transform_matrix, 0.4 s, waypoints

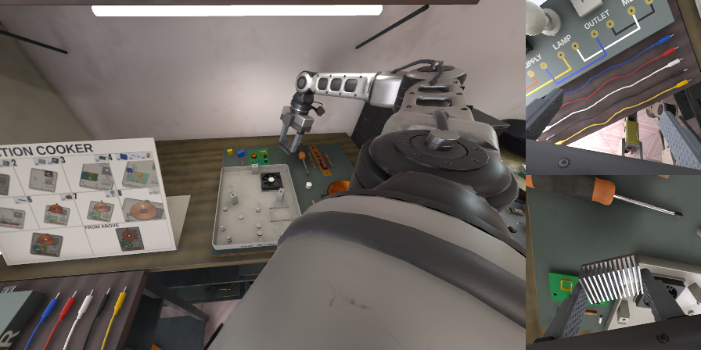R 351 -550 907, 9 23 -97, -94 35 -1, 59. L 403 295 1081, 0 0 -100, 0 -100 0, 110. Base. Head -52 45. Camera 90 -64 1287, 44 -56 -71, -79 -62 0
right matrix: -0.337 -0.937 0.092 0.351 -0.908 0.349 0.233 -0.550 -0.251 -0.005 -0.968 0.907; gripper: 0.059
left matrix: 1.000 0.000 -0.001 0.403 0.000 -1.000 -0.002 0.295 -0.001 0.002 -1.000 1.081; gripper: 0.110
base: 0.000 0.000 0.000
head: -0.908 0.785

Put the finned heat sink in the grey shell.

right matrix: 0.163 -0.986 -0.046 0.293 -0.953 -0.169 0.251 -0.444 -0.255 0.003 -0.967 0.907; gripper: 0.055
